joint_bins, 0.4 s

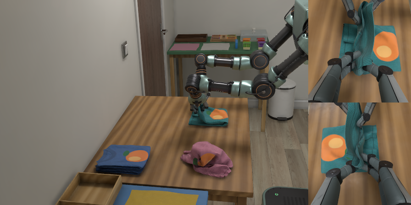R joints 36 -6 60 28 -97 8, 582 -59 79, -8 54 -84, 100 1 -9, 0, tips 0 -6 147, 12 8 149, -12 7 147. L joints 35 -7 60 28 -97 9, 581 52 78, -7 -54 -84, -100 0 9, 0, tips 0 3 145, 12 -4 148, -12 -6 146. Torso joints 769. Base. Camera 402 1731 861, 22 -89 -39, -97 -22 -7

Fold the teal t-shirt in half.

161 129 59 127 143 123 0 128 128 128 128 128 128 128 128 128 162 130 58 129 143 124 0 128 128 128 128 128 128 128 128 128 128 128 128 128
